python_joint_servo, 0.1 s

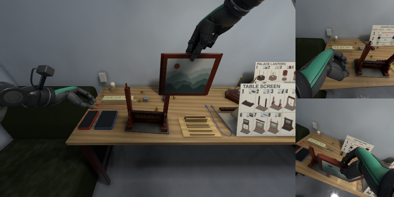R joints 91 42 -40 104 71 -103 57, 501 -146 1248, 1 29 -96, 100 -3 0, 11, tips 15 32 124, 23 57 126, 7 58 125, -10 43 56, -22 42 51. L joints 16 48 9 125 61 -76 54, 490 243 1051, 16 -61 -78, -97 -25 0, 20, tips 15 -29 124, 24 -65 126, 6 -64 125, -10 -40 66, -22 -39 59. Torso joints 266. Base. Head 0 30. Camera 136 0 1336, 81 0 -59, 0 -100 0
right.servo_j([1.592, 0.733, -0.701, 1.812, 1.247, -1.805, 0.995])
right.gripper.move(0.011)
right.move_thumb(0.015, 0.032, 0.124)
right.move_index(0.023, 0.057, 0.126)
right.move_middle(0.007, 0.058, 0.125)
right.move_ring(-0.010, 0.043, 0.056)
right.move_little(-0.022, 0.042, 0.051)
left.servo_j([0.280, 0.843, 0.151, 2.185, 1.073, -1.323, 0.943])
left.gripper.move(0.020)
left.move_thumb(0.015, -0.029, 0.124)
left.move_index(0.024, -0.065, 0.126)
left.move_middle(0.006, -0.064, 0.125)
left.move_ring(-0.010, -0.040, 0.066)
left.move_little(-0.022, -0.039, 0.059)
torso.move(0.266)
base.move(0.000, 0.000, 0.000)
head.move(-0.001, 0.524)

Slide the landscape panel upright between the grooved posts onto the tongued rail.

right.servo_j([1.729, 0.596, -0.808, 1.694, 1.224, -1.806, 1.071])
right.gripper.move(0.000)
right.move_thumb(0.019, 0.054, 0.116)
right.move_index(0.021, 0.045, 0.121)
right.move_middle(0.005, 0.049, 0.121)
right.move_ring(-0.010, 0.043, 0.055)
left.servo_j([0.283, 0.844, 0.154, 2.187, 1.077, -1.326, 0.944])
left.move_index(0.024, -0.064, 0.126)
left.move_little(-0.021, -0.039, 0.059)
torso.move(0.265)
